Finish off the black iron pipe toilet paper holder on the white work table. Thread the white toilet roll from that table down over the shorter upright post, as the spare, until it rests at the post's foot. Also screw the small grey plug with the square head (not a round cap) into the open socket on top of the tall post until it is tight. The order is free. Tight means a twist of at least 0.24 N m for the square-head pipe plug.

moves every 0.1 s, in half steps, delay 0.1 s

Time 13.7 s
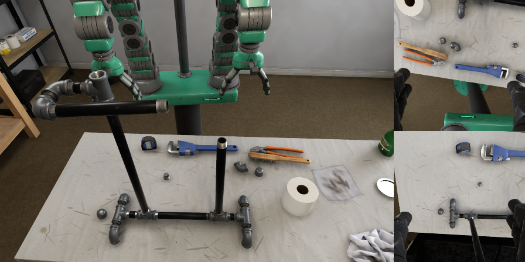C544 R430628425500600500600500505126t500425646i512574647m488574647e427552487 L537628430500600500400500495126t500575645i512426647m488426647e534552492

hold
R502510499503504497500t500506500i500494500m500494500 L511508497494500501500
R509524496506508491500t500512500i500489500m500489500 L528524488485500501500
R514542493512512484500t500511500i500489500m500489500 L548540481475502500500
R518558492517518481500t500509499i500490499m500490499 L563554476467502498500
R521566491518520478500t500507500i500489500m500489500 L574562475461502499500
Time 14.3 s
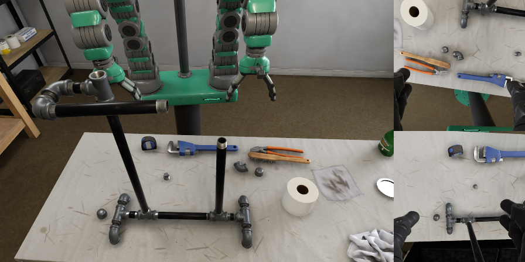C544 R433634424508600506600492498109t500437646i512562647m488562647e425554483 L544634426500599488400499496126t500575645i512426647m488426647e537552496

R525568492518522476500t500506500i500489500m500489500 L577568471459502498500
R523568491518522476500t500506500i500488500m500488500 L578566474459502498500
R523570489520520476500t500506500i500489500m500489500 L579568472459502498500
R523570491518520476500t500507500i500489500m500489500 L577568471457502498500
R525568492518522476500t500508500i500488500m500488500 L577568469457500498500
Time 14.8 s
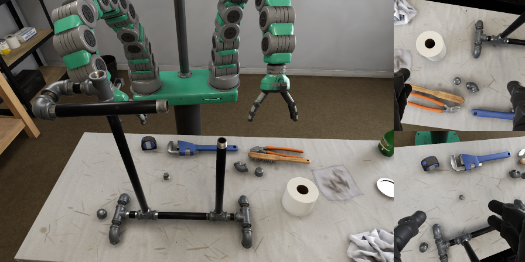C544 R439652422531593520594474477082t500446646i512545647m488545647e415566469 L564651418500590455400499498126t500575645i512426647m488426647e553559505

R525570492518522476500t500509500i500488500m500488500 L574570473459500498500
R522572493520522476500t500509500i500488500m500488500 L572574474459502498500
R522570493518522478500t500509500i500488500m500488500 L568578473457502498500
R522568493518522478500t500509500i500493500m500493500 L561588478459502500500
R521570491518520478500t500512500i500494500m500494500 L554590480459500500500
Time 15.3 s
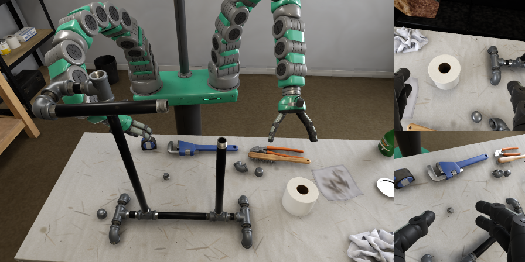C544 R446670420554580526580462454052t500459646i512528647m488528647e404582458 L582669410499568427400499500126t500575645i512426647m488426647e579577508

R518568492518520478500t500512500i500496500m500496500 L541594485461502499500
R516566494518520478500i500499500m500499500 L531590489463502499500e604664523
R515568495518520478500t500506498i500493498m500493498 L520586494465500500500
R515572497518522478500t500504500i500499500m500499500 L515576497471500499500e561638511
R515572497518522478500t500505499i500496499m500496499 L509566498484500498500e536592494
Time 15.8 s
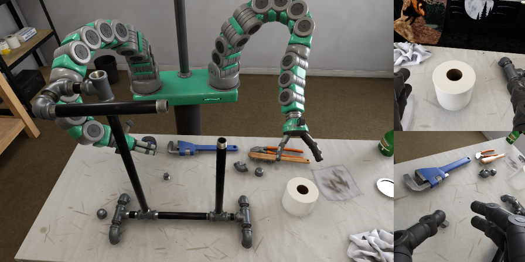C544 R451688418573563527561457434032t500473645i512522646m488522646e394602449 L591691406498542409400500502126t500575645i512426647m488426647e607616513

R511574497518522478500t500512497i500492498m500492498 L502552500494500501500e517554488
R507576498518522478500t500501500i500501500m500501500 L498528501
R504570499518520478500
R504566499517518479500
R504558499512516482500i500503501m500503501
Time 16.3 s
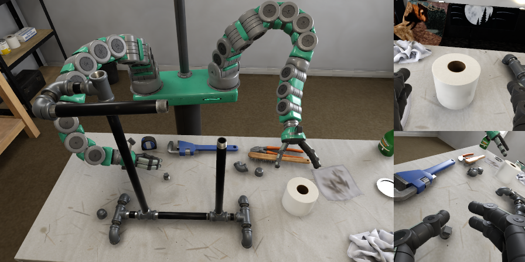C544 R454706417588542520539459417027t500477645i512521646m488521646e385627445 L591700406498538407400500502126t500575645i512426647m488426647e612630512

R502552500509512490500
R500540502505506495500
R500520500
hold
hold
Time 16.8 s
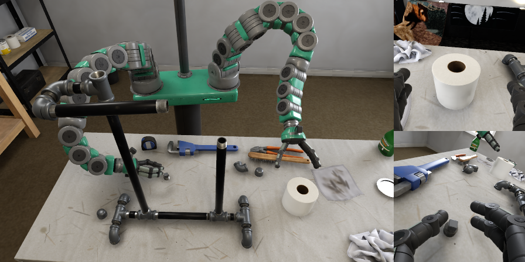C544 R454715417593534516530461413030t500476645i512523647m488523647e383641443 L591700406498538407400500502126t500575645i512426647m488426647e612629512

hold
R512512503500502500500 L502510476
R523526508 L503520451
R525536508 L505536437e485518426
R517538506 L505546437e482518413
R509532504 L499554442e480528419
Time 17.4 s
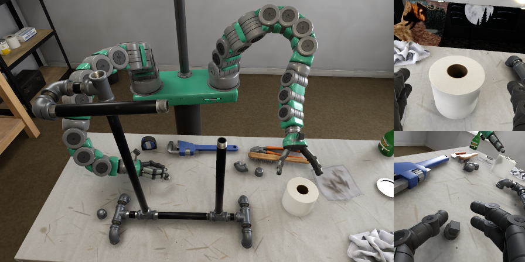C544 R458720418593534515529461413030t500476645i512523647m488523647e385644443 L592703398498538407400499502126t500575645i512426647m488426647e611632505

R504524501 L502554451
R500514500 L499546463
L502536474
L501522486
R500498500
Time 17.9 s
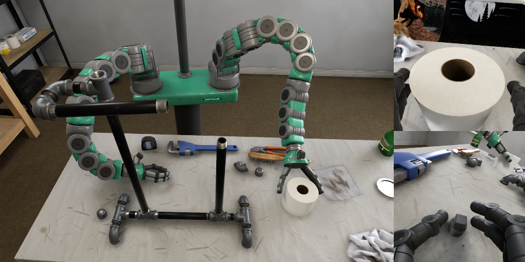C544 R459725419593534515529461413030t500476645i512523647m488523647e387648442 L592715387498538407400500502126t500575645i512426647m488426647e607640489

hold
hold
Rt500502500i500497500m500497500
R502500499t500508500i500491500m500491500
Rt500511500i500488500m500488500
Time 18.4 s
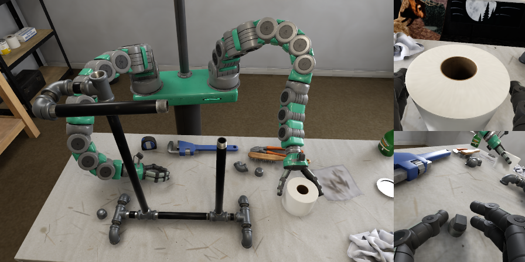C544 R459725419593534515529461413027t500477645i512521647m488521647e387648442 L592716386498538407400500502126t500575645i512426647m488426647e606641488

Rt500503499i500497499m500497499
Rt500511496i500491497m500491497
Rt500520490i500484493m500484493
Rt500526487i500480491m500479491
Rt500522489m500477490
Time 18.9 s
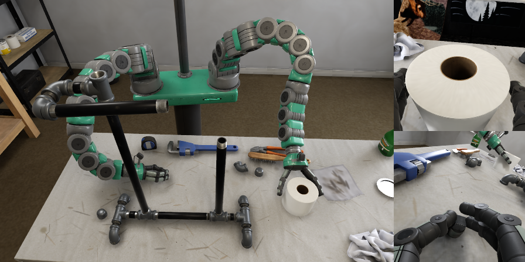C544 R459725419593534515529461413006t500488643i512508644m488514646e387648442 L592716386498538407400500502126t500575645i512426647m488426647e606641488

Rt500518491i500492497m500474488 Lt500497500i500503500m500503500
Rt500516492i500495499 Lt500495500i500505500m500505500
Rt500515493i500497499m500474488 Lt500495500i500505500m500505500
Rt500514494i500498499m500476490 Lt500496500i500504500m500504500
Rt500512494i500499499m500480491 Lt500496500i500504500m500504500
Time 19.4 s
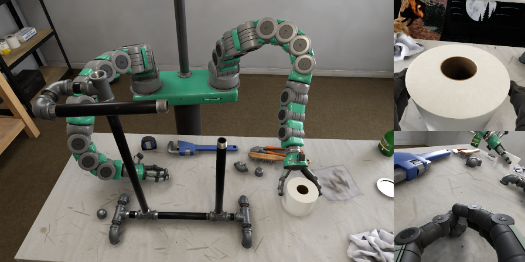C544 R459725419593534515529461413000t500491643i512499641m488516647e387648442 L592716386498538407400500502121t500570646i512431647m488431647e606641488

Rt500511495i500500499m500481492 Li500504500m500504500
Rt500510496i500501501m500482493 Lt500497500i500504500m500504500
Rt500509496i500501501 Lt500497500i500504500m500504500
Rt500508496i500501501m500481492 Lt500497500i500504500m500504500
Rm500483493 Lt500497500i500504500m500504500
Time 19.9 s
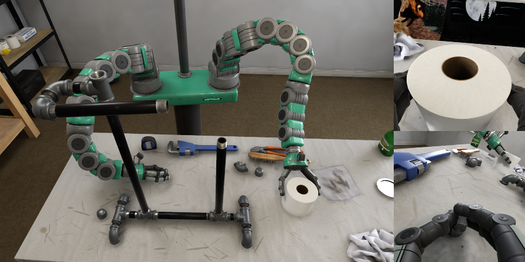C544 R459725419593534515529461413001t500490644i512501642m488516647e387648441 L592716386498538407400500502110t500565646i512438647m488437647e606641488

Rt500507497i500502500 Lt500497500i500504500m500504500
Ri500502501 Lt500502500i500504500m500499500
Rt500507497 Lt500499500i500501500m500501500
Lt500494501i500503501m500504501
Rt500509497i500499500m500483493 Lt500492501i500504501m500506501
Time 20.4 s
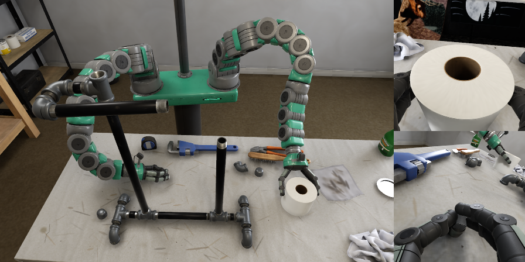C544 R459725419593534515529461413003t500489644i512503643m488515647e387648442 L592716386498538407400500502107t500564646i512441647m488439647e606641488

Lt500492501i500506501m500506501
Li500507501
Rt500509496m500485494 Lm500506501
Rt500508497i500501501m500486495
R498496500t500506497i500502501m500487495 L500496498
R498482500t500506498i500503501m500488496 L500482498
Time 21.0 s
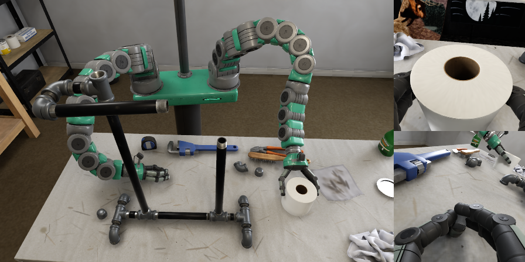C544 R459725419593534515529461413003t500489645i512502643m488514647e387648442 L592716386498538407400500502103t500562646i512442647m488441647e606641488

R497462497t500505498 L500462500
R497434497500502500500 L500434500
R495412497500506500500 L498412500
R492400498500514500500 L492398498
R489392495500526500500 L488392497498502500500
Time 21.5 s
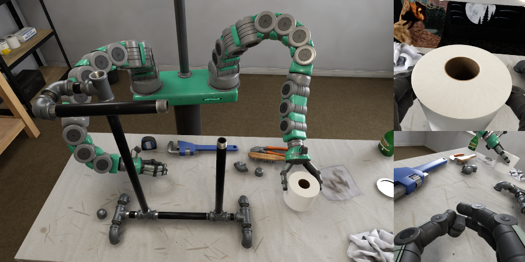C544 R458713418593535514527461412005t500487645i512505644m488514647e384638446 L591704386498538407400500502101t500561646i512443647m488442647e605632492

R488390497500532498500 L482390496
R486388497500534498500e450418587 L479388495500502500500
R488386497500532498500e462418588 L471390493
R488386497500532500500 L467390490500502500500
R487386495498534500500 L459396490498504500500
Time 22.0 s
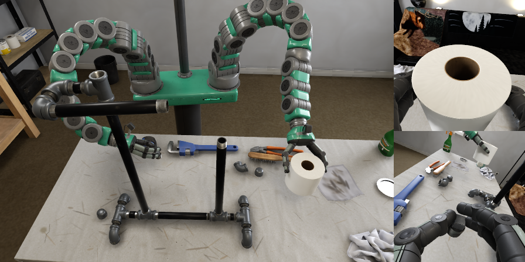C544 R456684417593535489504461408005t500487645i512505644m488514647e372617466 L586676385497538407400500503100t500561646i512444648m488443647e598609498

R486388497500534498500 L455396489
R487388495500534498500 L451398488
R487388495500532500500 L449398488500502500500
R485388494498534500500 L449400490500504500500
R487388495499534498500 L451396490
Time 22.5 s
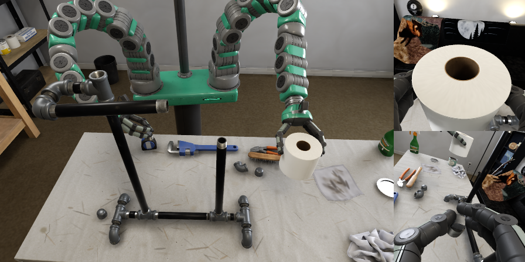C544 R452655415586535462476461411005t500487645i512505644m488514647e370597490 L575649382496538408400500505100t500560646i512444648m488443648e585589500

R489386495499534498500 L451398488
R485386492500534500500 L452398486500502500500
R487386495500534500500 L447400487
R487388493498534500500e559418570 L444402486498502500500
R489390493499534498500 L436408485498502500500t500494501i500504500m500504500
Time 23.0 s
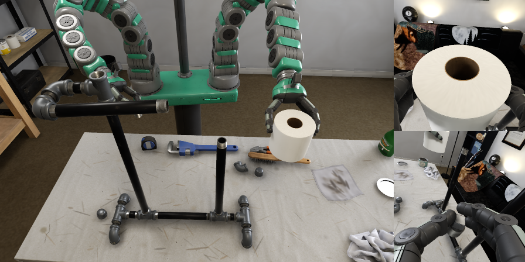C544 R448626413570535438451461422005t500487645i512505644m488514647e379576510 L562623379494538408400500507100t500560646i512444648m488443648e570572502

R487386493499534498500 L428418483
R487388493498534500500 L416430480500504500500
R487386493498534500500 L407442478t500493501i500505500m500505500
R488390491498534500500 L399458476
R487390487499532498500 L396474477
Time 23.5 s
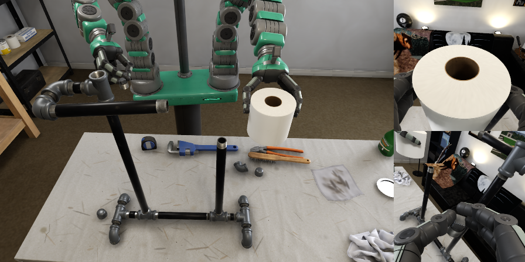C544 R444596410549535420430461440005t500487645i512505644m488514647e401555526 L542602375492538408400500509099t500560646i512444647m488443647e552560500

R487388478499530498500 L402486479
R489392471498528500500 L410494480
R491406459498518500500 L424500482
R489426450 L442502486
R490452446 L465502492
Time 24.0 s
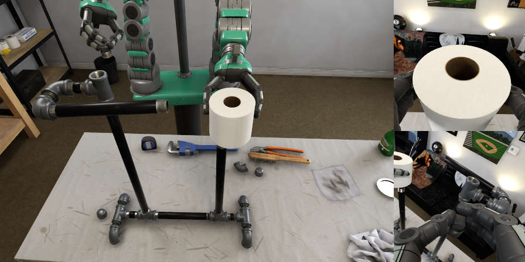C544 R441569404527535410417461460005t500487645i512505644m488514647e431545529 L518599369492538408400500509098t500560646i512445647m488444647e529558495

R490472446
R496488466
hold
hold
R498502500
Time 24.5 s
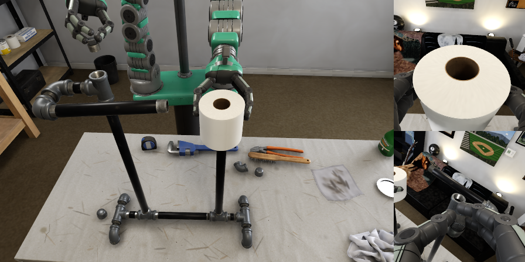C544 R440562394527534410417461460005t500487645i512505644m488514647e431544519 L513599368492538408400500509098t500560646i512445647m488444647e525558494

hold
hold
L501510504
L504518507t500492500i500506500m500506500
L504522507
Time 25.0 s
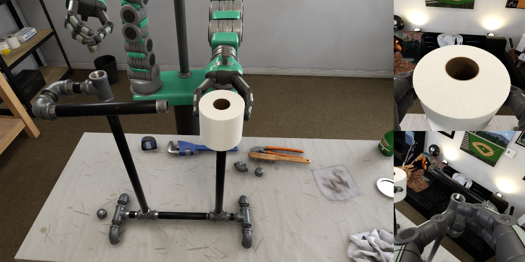C544 R440562394527534410417461460005t500487645i512505644m488514647e430544519 L513600368491538408400500509098t500560646i512445647m488444647e525559494

L503522503
L502522500
L502522500
L500524502
L500530500
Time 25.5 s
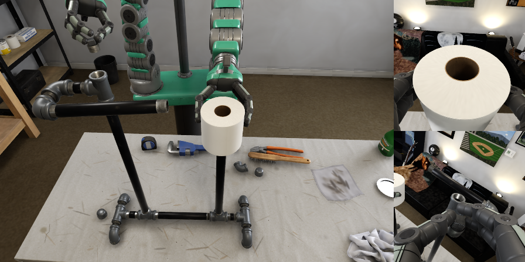C544 R440562394527534410417461460005t500487645i512505644m488514647e430544519 L514606369491537408400500509097t500559646i512445647m488445647e526560494

L500542500
L500556500
L500578500
L500594500
L500606500
